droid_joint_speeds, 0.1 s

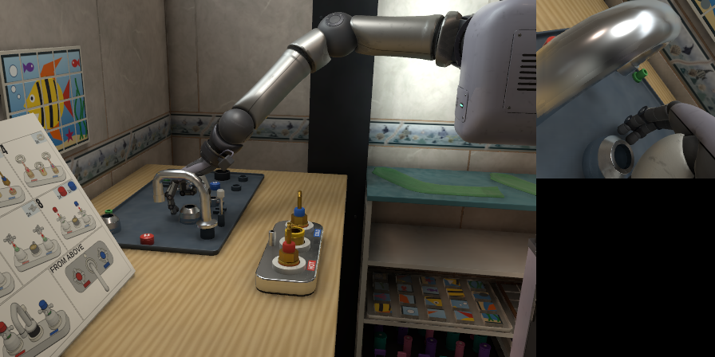R joints 97 20 45 75 62 32 -99, 623 -72 30, 0 0 -100, 100 5 0, 53, tips 12 7 105, 20 73 105, 5 72 105, -8 34 56. Torso joints 826. Base. Camera 289 862 396, 17 -94 -29, -98 -18 1

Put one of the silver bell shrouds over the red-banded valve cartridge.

[-0.04, -0.02, -0.01, -0.03, -0.03, -0.02, 0.04, 0.34, 0.000, 0.000, 0.000, 0.000, 0.000, 0.000, 0.000, 0.000, 0.000, 0.000, 0.000, 0.000, 0.000, 0.000, 0.000, 0.00]
